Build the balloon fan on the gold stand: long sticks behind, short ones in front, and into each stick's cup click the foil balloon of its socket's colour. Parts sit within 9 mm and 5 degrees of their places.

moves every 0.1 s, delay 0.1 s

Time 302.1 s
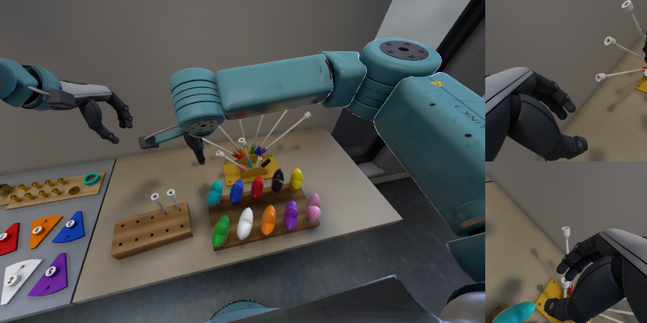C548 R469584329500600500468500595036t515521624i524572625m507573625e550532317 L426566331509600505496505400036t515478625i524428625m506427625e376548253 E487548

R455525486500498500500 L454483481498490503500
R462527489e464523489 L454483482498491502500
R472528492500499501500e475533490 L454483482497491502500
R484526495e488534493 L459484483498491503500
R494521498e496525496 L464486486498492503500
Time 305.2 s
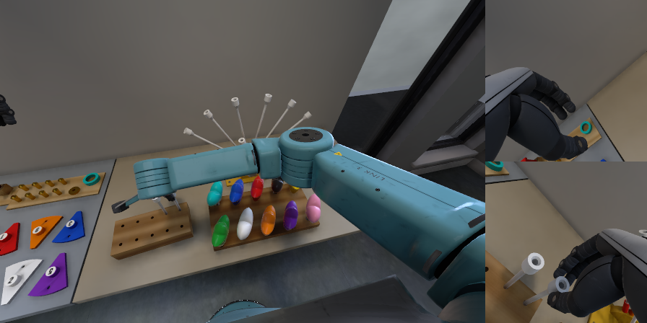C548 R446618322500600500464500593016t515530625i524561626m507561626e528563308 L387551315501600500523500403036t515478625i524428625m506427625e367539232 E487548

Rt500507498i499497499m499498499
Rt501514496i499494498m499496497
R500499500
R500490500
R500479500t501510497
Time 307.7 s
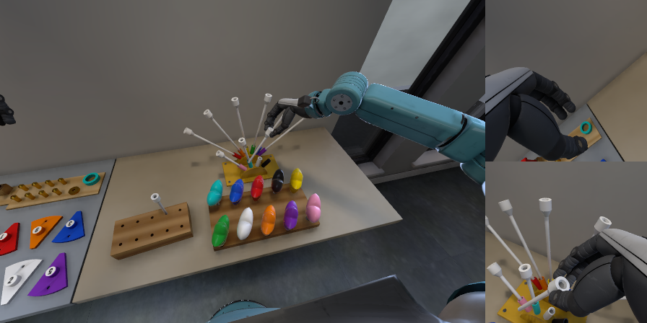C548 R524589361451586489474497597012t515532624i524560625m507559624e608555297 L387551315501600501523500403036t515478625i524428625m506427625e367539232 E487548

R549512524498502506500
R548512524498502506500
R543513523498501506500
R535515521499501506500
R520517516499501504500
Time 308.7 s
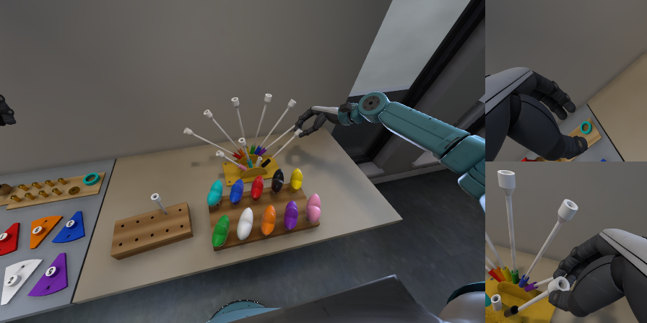C548 R550604377438577487478499597012t515532624i524560625m507559625e610561293 L387551315501600500523500403036t515478625i524428625m506427625e367539232 E487548

hold
hold
R500500500500500501500
R498501500
R496503500
R495504499
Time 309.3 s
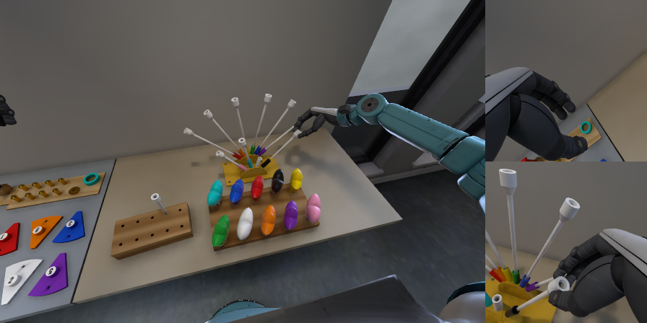C548 R549604377437577487478499597013t515532624i524560625m507559625e610562293 L387551315501600500523500403036t515478625i524428625m506427625e367539232 E487548

R496504499
R496504499
R496505499
R496505499
R497505499
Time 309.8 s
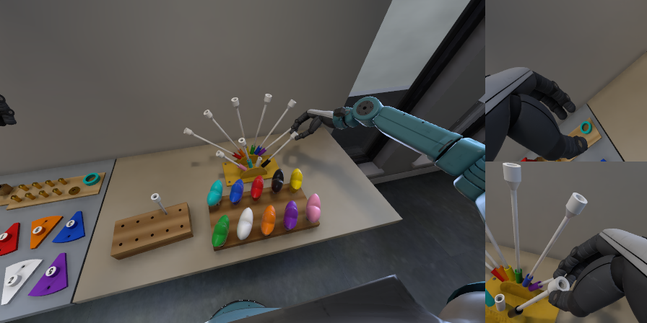C548 R547607377437577487478499597013t515532624i524560625m507559625e609563293 L387551315501600500523500403036t515478625i524428625m506427625e367539232 E487548

R498504499
R498505499
R497505500500500501500
R497505500
R497505499
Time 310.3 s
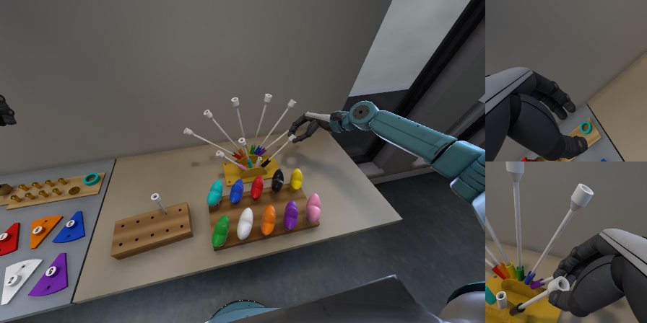C548 R545609376437576487478499597013t515532624i524560625m507559625e608564293 L387551315501600500523500403036t515478625i524428625m506427625e367539232 E487548

R497505499
R497505499
R497504499
R496504499
R496504499
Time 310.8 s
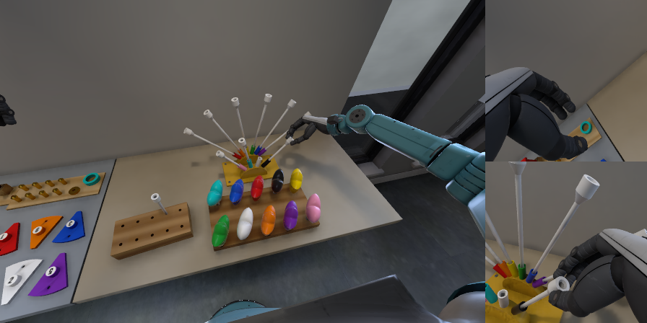C548 R544612376436576487478499597013t515532624i524560625m507559625e608565293 L387551315501600500523500403036t515478625i524428625m506427625e367539232 E487548

R497505499
R497505499
R497504500
hold
Rt502512497i499493498
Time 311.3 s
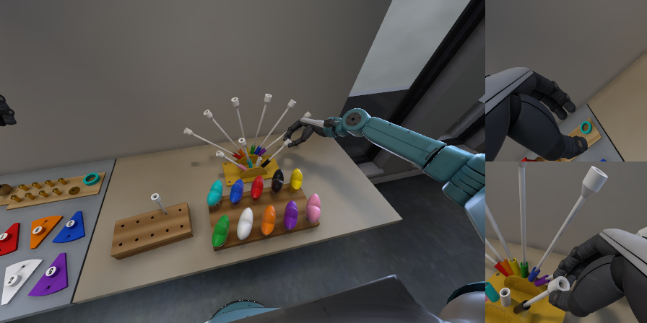C548 R542614376436576487478498598012t515532624i524560625m507559625e607566293 L387551315501600500523500403036t515478625i524428625m506427625e367539232 E487548

Rt502513496m499496498
Rt502515495i498491497m499495498
Rt501510497i499494498m500496499
Rt500502500i500499500m500499500
Rt500499500i500501500m501501500
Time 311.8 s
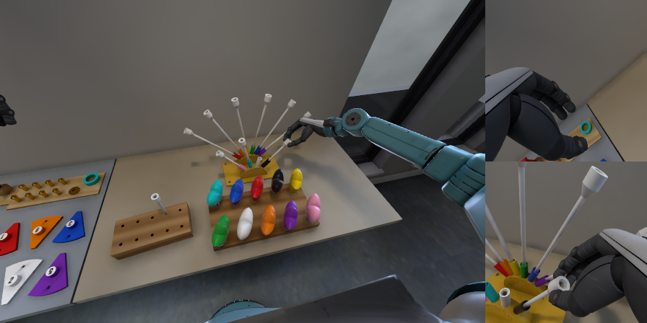C548 R542614376436576487478498598012t515533624i524560625m506560625e607566294 L387551315501600500523500403036t515478625i524428625m506427625e367539232 E487548

Rt500498500i500502500m500502500
Rt500498500i500502500m500503500
Rt500498500i500502500m500503500
Rt500493500i500507500m500508500
Rt500492500i500508500m500509500
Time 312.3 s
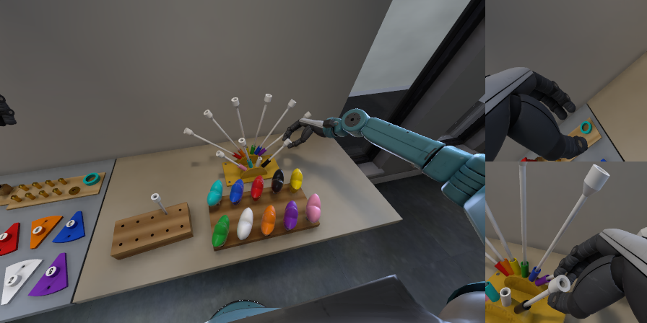C548 R542614375436576487478499597019t515529624i524563626m507563625e607567294 L387551315501600500523500403036t515478625i524428625m506427625e367539232 E487548

R500500500t500494500
hold
hold
hold
R502498500
R508491502
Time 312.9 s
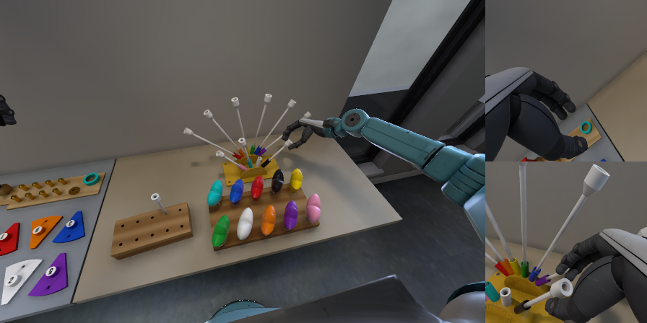C548 R542614375436576487478499597034t515522624i524571626m507571625e607567293 L387551315501600500523500403036t515478625i524428625m506427625e367539232 E487548

R511483502
R509478499501500500500
R500476495502499498500t500499500i500502500m500501500
R487477487502497496500
R474480480503496495500
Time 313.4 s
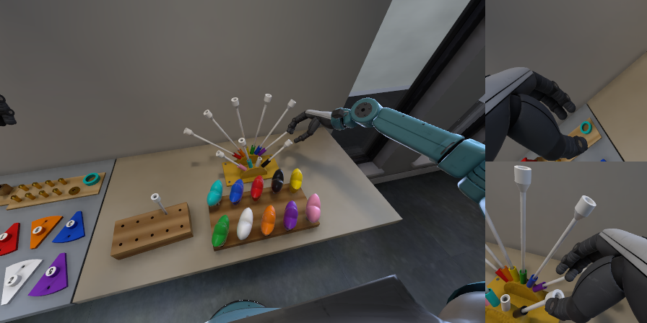C548 R544604374438578488477497597035t515522624i524572626m507572625e610562292 L387551315501600500523500403036t515478625i524428625m506427625e367539232 E487548

R464484477504495494500e503487502
R457487476504494493500
R453489476503494492500
R452492476503494492500
R452493476503494493500
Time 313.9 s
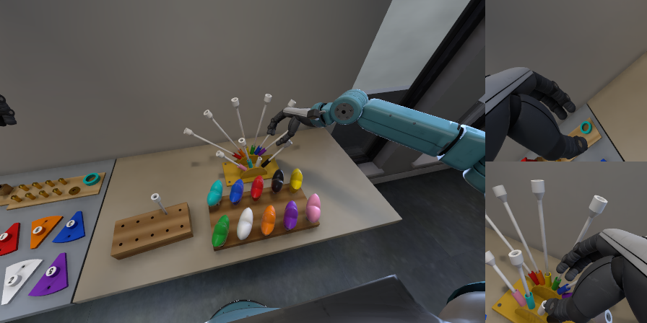C548 R523597362450586487467494594036t515522624i524573626m507572625e610557295 L387551315500600500523500403036t515478625i524428625m506427625e367539232 E487548

R452493477504494493500
R452494477504494493500
R451495477503494492500e468501522
R451496477503494492500e463499523
R451497478504494493500e460499521
